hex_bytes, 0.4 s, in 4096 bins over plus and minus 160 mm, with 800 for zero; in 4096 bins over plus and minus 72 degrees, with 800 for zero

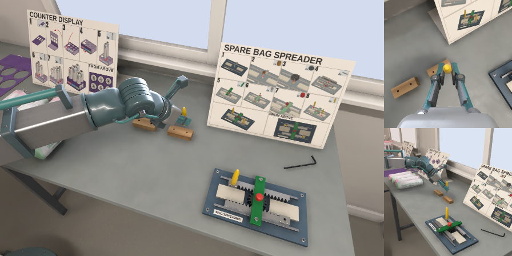R -17 498 475, 45 77 46, 72 0 -70, 14. Base. Camera 617, 1 75 66, 100 -2 0

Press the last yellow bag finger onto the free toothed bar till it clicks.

8B7C8C8A47BE80B860EC4800800800
